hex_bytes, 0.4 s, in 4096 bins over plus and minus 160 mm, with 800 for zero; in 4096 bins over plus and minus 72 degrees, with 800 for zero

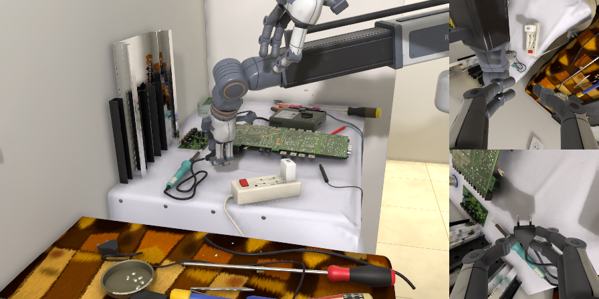R -38 426 1010, -18 86 48, 34 51 -79, 22, tips 0 -19 143, 12 24 146, -12 15 144. L 82 154 786, -35 87 35, 20 44 -88, 28, tips 0 23 145, 12 -22 146, -12 -22 146. Camera 489, -1 38 92, 100 3 0

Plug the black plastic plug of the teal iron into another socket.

92295C563AD07709FBF1F80082B7DE8007C77D98007C47DF8217F482A7F9801801C64800800800800800800800800800
